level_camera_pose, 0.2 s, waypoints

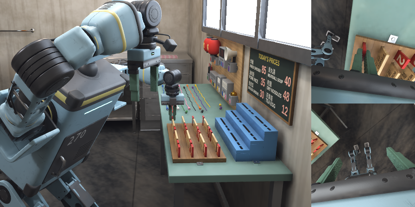R -31 208 868, 0 100 0, -41 0 -91, 110. L 80 502 1529, 0 100 0, 100 0 2, 7. Base. Camera 541, 0 27 96, 100 1 0
R492552467500600500459500409110 L520625632500600500600500502007 B500500500

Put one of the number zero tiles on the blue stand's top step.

L520622632501600500600499503000
